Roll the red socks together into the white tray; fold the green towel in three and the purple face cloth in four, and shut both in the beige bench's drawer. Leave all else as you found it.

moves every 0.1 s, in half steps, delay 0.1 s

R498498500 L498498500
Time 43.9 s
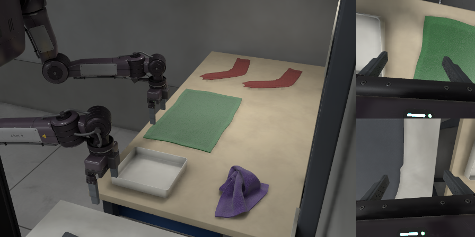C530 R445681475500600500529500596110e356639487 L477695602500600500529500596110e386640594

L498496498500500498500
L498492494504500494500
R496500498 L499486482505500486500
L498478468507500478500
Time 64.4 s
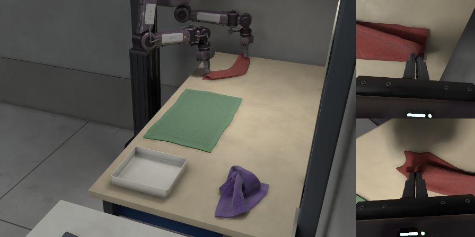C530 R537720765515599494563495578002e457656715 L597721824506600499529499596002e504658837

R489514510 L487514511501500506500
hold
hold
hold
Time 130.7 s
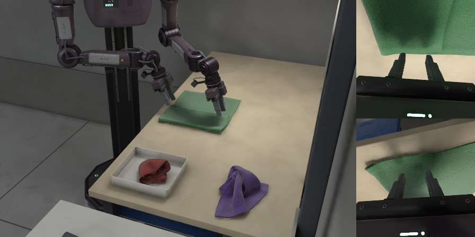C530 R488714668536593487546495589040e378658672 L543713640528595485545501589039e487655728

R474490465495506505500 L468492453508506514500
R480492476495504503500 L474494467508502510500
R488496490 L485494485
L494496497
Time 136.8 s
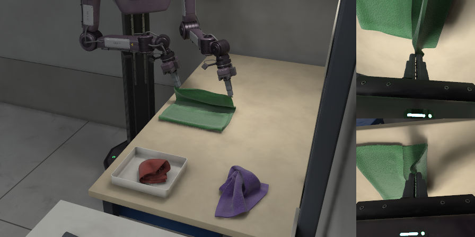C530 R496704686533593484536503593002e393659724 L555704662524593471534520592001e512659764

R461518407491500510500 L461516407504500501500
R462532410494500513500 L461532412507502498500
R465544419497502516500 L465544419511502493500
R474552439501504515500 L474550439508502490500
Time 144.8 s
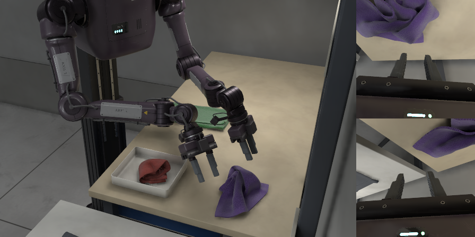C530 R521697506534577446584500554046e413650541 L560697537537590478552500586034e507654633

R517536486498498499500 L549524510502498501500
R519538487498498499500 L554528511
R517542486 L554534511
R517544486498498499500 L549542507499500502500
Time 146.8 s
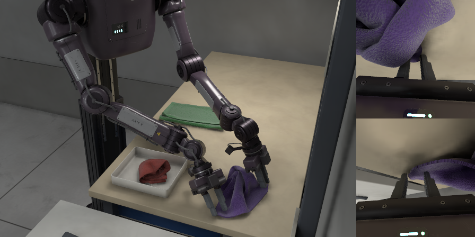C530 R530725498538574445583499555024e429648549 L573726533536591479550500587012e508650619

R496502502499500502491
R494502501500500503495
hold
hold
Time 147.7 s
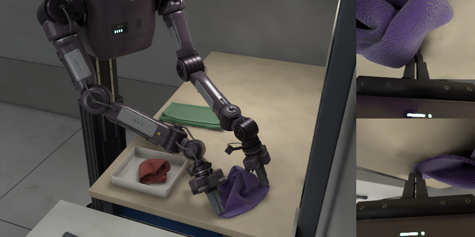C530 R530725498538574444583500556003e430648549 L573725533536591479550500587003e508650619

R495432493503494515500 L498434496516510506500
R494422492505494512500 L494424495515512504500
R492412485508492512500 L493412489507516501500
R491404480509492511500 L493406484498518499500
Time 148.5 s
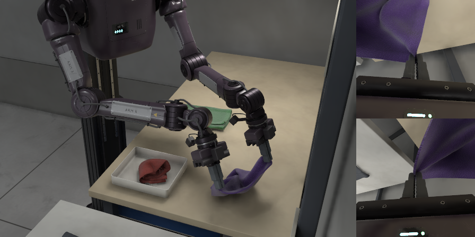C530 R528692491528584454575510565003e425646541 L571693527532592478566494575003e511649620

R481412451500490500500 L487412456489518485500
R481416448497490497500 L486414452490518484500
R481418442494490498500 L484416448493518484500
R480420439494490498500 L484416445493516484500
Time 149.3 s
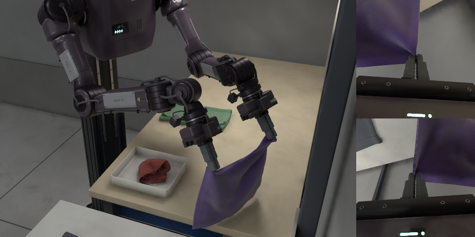C530 R520656465535582454566513574002e428641536 L566657504545578457580485558003e518641612

R485460462498500499500 L490458465493502489500
R487470471498500499500 L491468474495502491500
R493482486 L495482488
R497492497 L498494499
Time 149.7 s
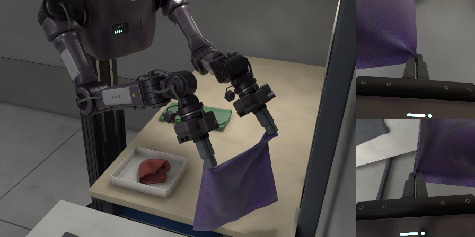C530 R517647456536581454566513574002e431637532 L563647495552572453579481558003e521636607

hold
hold
hold
hold
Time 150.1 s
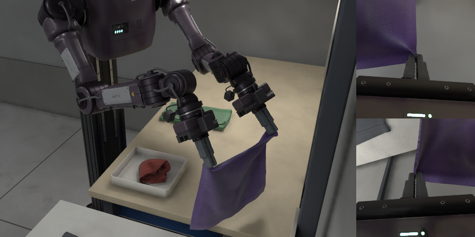C530 R517646455536581454566513574002e431637532 L563646495552571453579481558003e521636606

L499500504
L499500507
R499498504
hold
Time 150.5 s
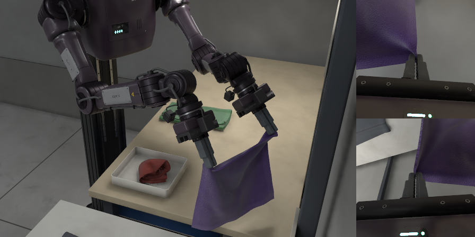C530 R517646455536581454566513574002e431637532 L563647495552571453579481558003e521636607

hold
hold
B500500502
B500501510
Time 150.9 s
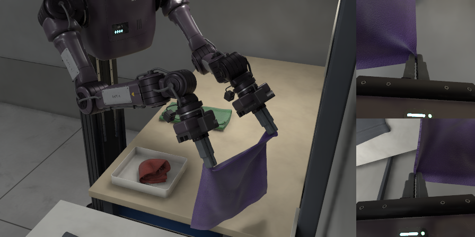C530 R517646455536581454566513574002e431637532 L563647495552571453579481558003e521636607

B500502524
B501503540
L505498507 B501504553
B501505562
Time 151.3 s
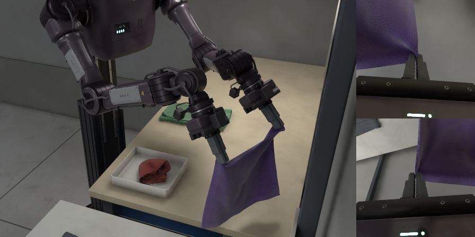C530 R528646461539581457561512578002e438637533 L572647505555571457575480563003e523636613

B501506568
B501506570
B500506569
B500505565
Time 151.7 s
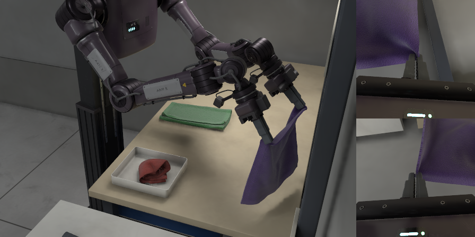C530 R562646486547581465544513589002e459637537 L596647537563571468561481577003e525636633

L497498502501498497500 B501505557
R496498500 B501504546
B500503532
B500501517
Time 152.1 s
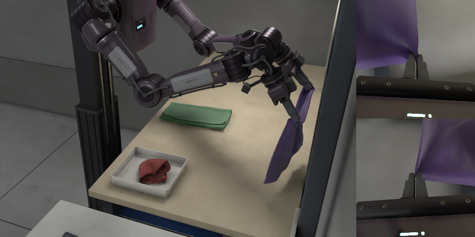C530 R586646513552581474528513595002e475637545 L610647569568571480546480586003e524636651

hold
hold
hold
hold
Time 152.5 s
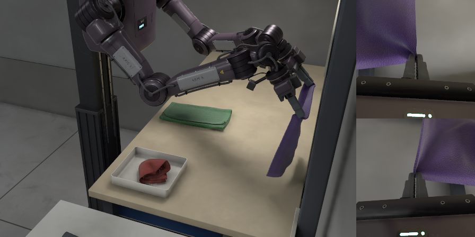C530 R589646518553581475525513596002e478637546 L612647574568571482543480588003e524636654

hold
hold
hold
hold
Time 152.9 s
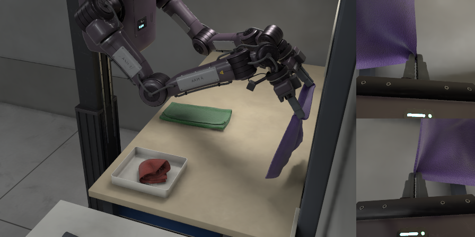C530 R589647518553581475525513596002e478637546 L612647574568571483543480588003e524636654

hold
hold
hold
hold
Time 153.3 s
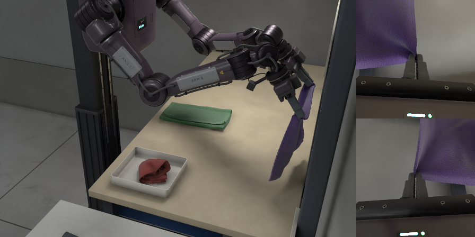C530 R589646517553581476525513596002e478637546 L612647574568571483543480588003e524636654

hold
hold
hold
hold
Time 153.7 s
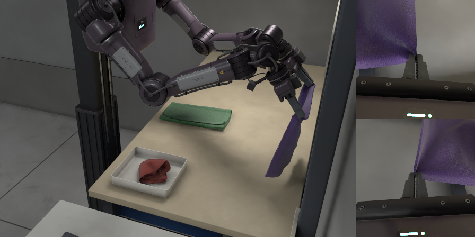C530 R589646517553581475525513596002e478637546 L612647574568571483543480588003e524636654

hold
hold
hold
hold
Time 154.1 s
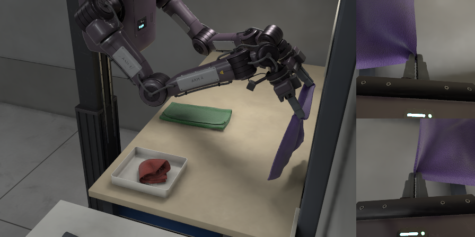C530 R589646517553581475525513596002e478637546 L612647574568571483543480588003e524636654

hold
hold
hold
hold
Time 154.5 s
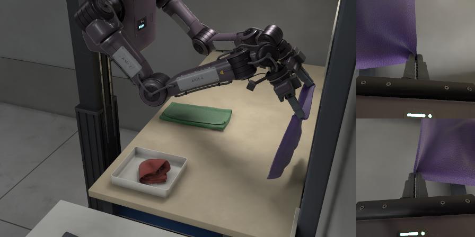C530 R589646517553581475525513596002e478637546 L612647574568571483543480588003e524636654

hold
hold
hold
hold
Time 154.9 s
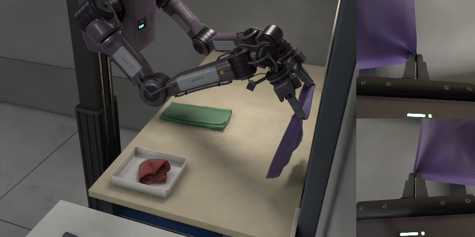C530 R589646517553581475525513596002e478637546 L612647574568571483543480588003e524636654

hold
hold
hold
hold
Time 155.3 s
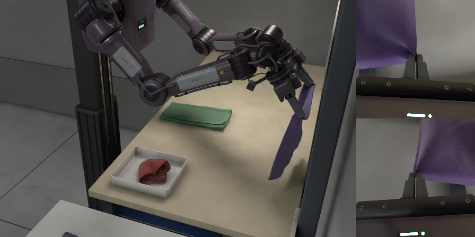C530 R589646517553581476525513596002e478637546 L612647574568571483543480588003e524636654

hold
hold
hold
hold
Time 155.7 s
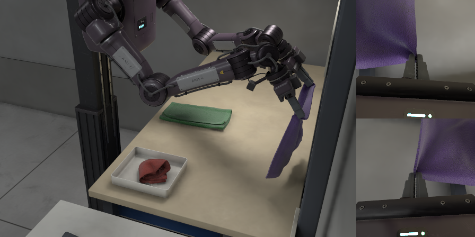C530 R589646517553581476525513596002e478637546 L612647574568571483543480588003e524636654

hold
hold
R487520505501500502500 L487520505500498504500
R476544510502500504500 L474542511499498509500
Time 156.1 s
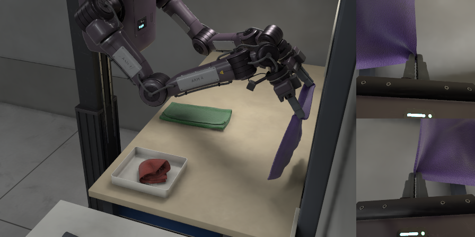C530 R589646517553581475525513596002e478637546 L612647574568571483543480588003e524636654

R461552516503498503500 L460552519498500510500
R448548522 L449550524496502510500
R433542530500496496500 L433542530494502511500
R421536533500496494500 L421534535492504512500
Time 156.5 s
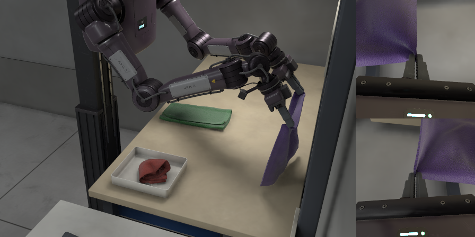C530 R582657520552583477524511596002e470644549 L604658577563575481545485588003e518642658

R414532534500496496500 L416532537489504511500
R417530535501498497500 L415532536487502510500
R419536534504500498500 L419536534489498511500
R421544533505500502500 L421542533490496513500
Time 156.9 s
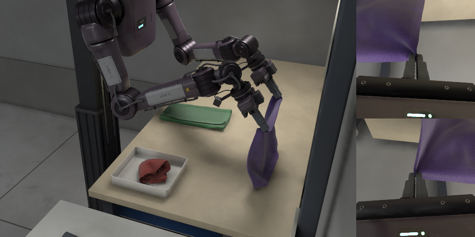C530 R564665528556580479522510597002e451655554 L586665585556578473548496587003e503653667

R424552532505500507500 L423550533495498513500
R426556531506502508500 L424556532497498514500
R425558529505502511500 L427560528498498516500
R426560531505500513500 L427562528500498515500
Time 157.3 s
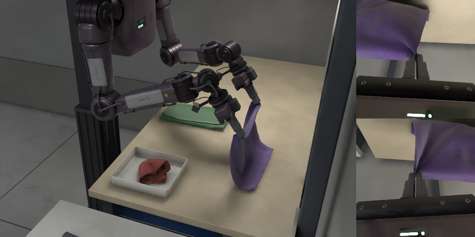C530 R547676534553583481523507597002e433658559 L569676592549582470547504588003e488658675

R428562530505500513500 L426562531503498516500
R428562530507502512500 L426562531503498518500
R426560531508502514500 L426560531504498516500
R426558531508502514500 L428558530504498516500
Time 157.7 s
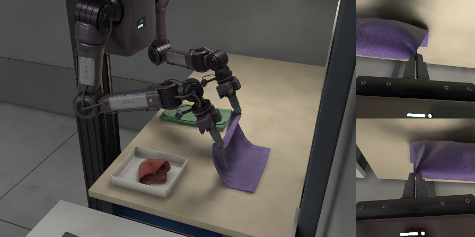C530 R531689541545588485523505597002e419658562 L553690598538588472545509589003e475659681

R434554528507500512500 L434554528504500516500
R443546524505500513500 L441546525505500511500
R452538520503500512500 L450538521504500509500
R461530516504500509500 L461530516504500509500
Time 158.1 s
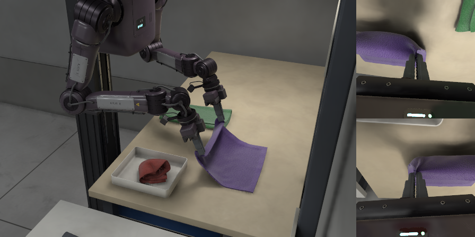C530 R516701547536593489524503597002e408656565 L539702604530592475543510590003e466658687

R476516510 L478516509
R492504506501500502500
hold
hold
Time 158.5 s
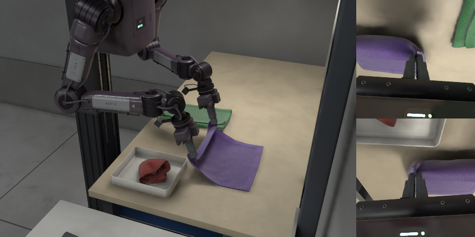C530 R511706549532594490524502597002e404655566 L533706606526594477543510590003e463657689

hold
hold
R519496494499500498500 L519496494499500498500
R544494486498498496500 L542496487500500496500
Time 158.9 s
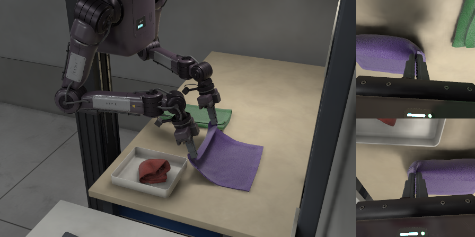C530 R511706549531594490524502597002e404655565 L534706606526594477543510590003e463657689

R561496481498498496500 L557496480500498496500
R567498478 L564496477502496495500
R572498476497498499500 L571498477504496494500
R576502475 L574504475506498493500
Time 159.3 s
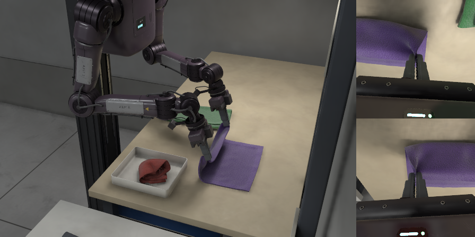C530 R525705544533594489523503597002e416658564 L547705601530593479542507591003e471659682

R578512474499498503500 L576512475508500494500
R576522475500498506500 L575522477511500495500
R569536478503500512500 L567538478511498495500
R559548480506500515500 L558548482507498495500
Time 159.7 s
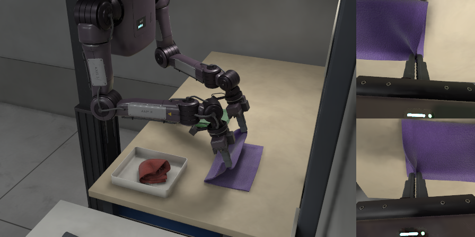C530 R543709538530595489522504597002e435658559 L564710596533593486542499591003e485658673

R546550485511500515500 L543550489499500492500
R532544489511500515500 L529546492492500490500
R520536496508498514500 L519538494490500491500
R512528497503500512533 L511528495491500493533
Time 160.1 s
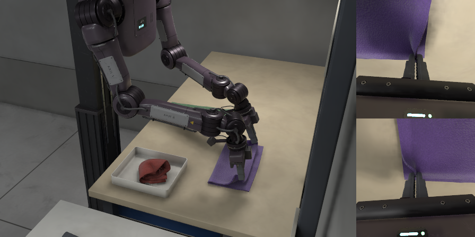C530 R553720535518598496522500598002e454654558 L574721592538591485541498591003e491657666

R506516498500500506500 L504516500
hold
hold
L498498501
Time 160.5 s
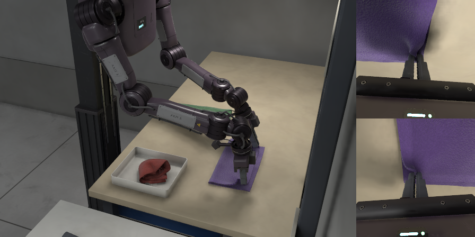C530 R554723534514599497522500598006e460652556 L575724592540590482541500591012e490657666

hold
hold
hold
R498496501500500500504 L499496503
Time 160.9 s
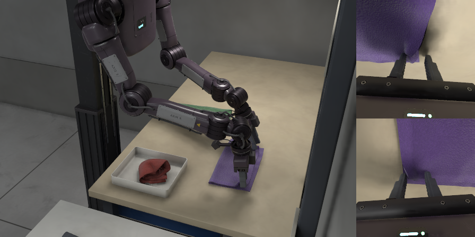C530 R554723534514599497522500598035e460652556 L575724592540590482541500591036e490657665

R496490502499502498500 L498482505505504502500
R497484503496504495506 L496468510512508504500
R496480502493504494500 L493456520516512506500
R496474500492504492508 L491450534516514508500
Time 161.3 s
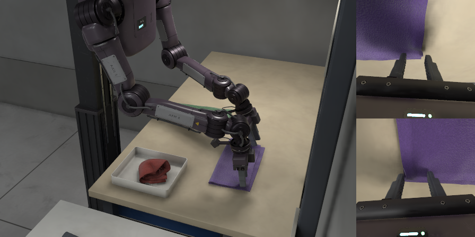C530 R554721534516599495523502597045e458652556 L575719593537592486545496589036e492656666

R490468502492506490500 L488448555511518506500
R484466504494508490500 L480450571507522501500
R476466506497508488500 L477454584504522498500
R470470506501508491500 L477460585502522495500
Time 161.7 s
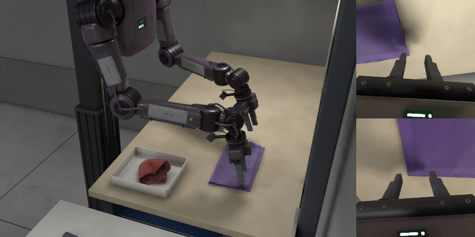C530 R552715535522597489528504596053e451655556 L571708606533594488558490581036e488658674

R467480505509508501500 L479470585505522491500
R469488504516506508500 L481476578507522491500
R476494504519504514500 L485482563506516493500
R479498502518504516500 L489488550505510496500
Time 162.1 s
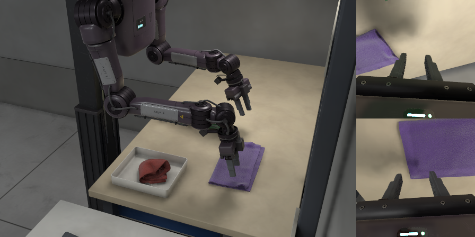C530 R545711536520598496533497594053e446657561 L567702624536592485570484570036e475659684

R482500503514502512500 L489490541
R482500503509500507500 L489490535504502498500
R486498502 L491494521
hold
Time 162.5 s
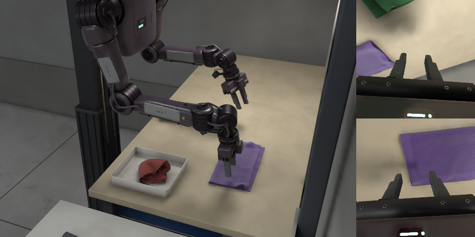C530 R542711536513599505535491593053e450656566 L565700632537592486572481567036e468658686

hold
L499498498
hold
hold
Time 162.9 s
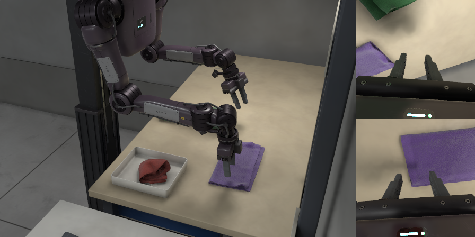C530 R541711536512599505535491593053e450656566 L565700632537592487572481567036e468658687

R498496501
R500496500 L497498499
hold
hold
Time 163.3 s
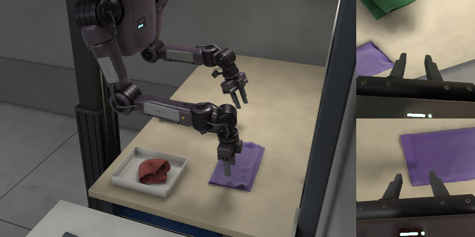C530 R542711536513599505535491593053e451656566 L565700632537592487572481567036e468658687

hold
R503516497
R507532495
R508540494501502502500
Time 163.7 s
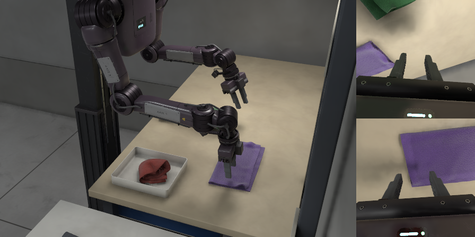C530 R542713535512599505535491593053e451656566 L565700632537592487572481567036e468658687

R507542495
R505538496
R499534498
R498528501
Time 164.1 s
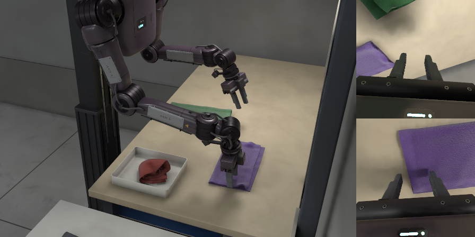C530 R544722534511599505536491593053e453655563 L565700632537592487572481567036e468658687

R498520501
R498510501
R498502501
hold
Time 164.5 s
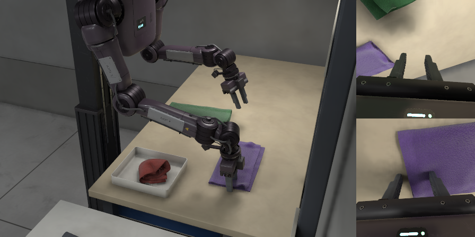C530 R544726534512599505536491593053e454655562 L565700632537592487572481567036e468658687

R498500501500502500460
R498500501500502500460
R498498501500500500460
hold
hold
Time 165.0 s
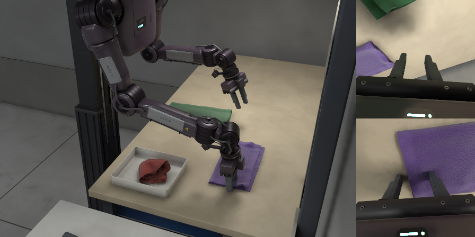C530 R544726535512599505536491593053e454655562 L565700632537592487572481567036e468658687

R498500501500500500460
hold
hold
hold
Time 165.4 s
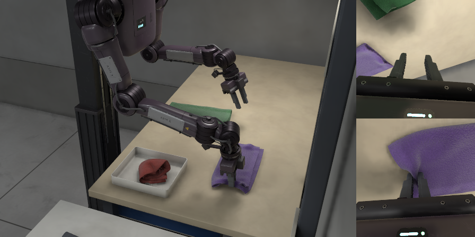C530 R544725535512599505536491593008e454655562 L565700632537592487572481567036e468658687

R497504499498500501500
hold
hold
R498482505497500493500
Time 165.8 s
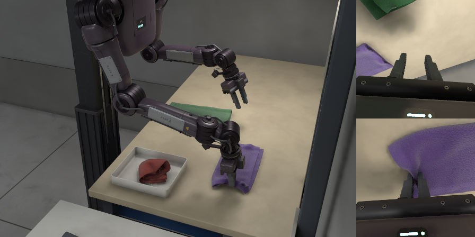C530 R544725535512599505536491593008e454655562 L565700632537592487572481567036e468658687

R500460511492502486500
R502444521487502484500
R507436532483502481500
R513436551481502482500
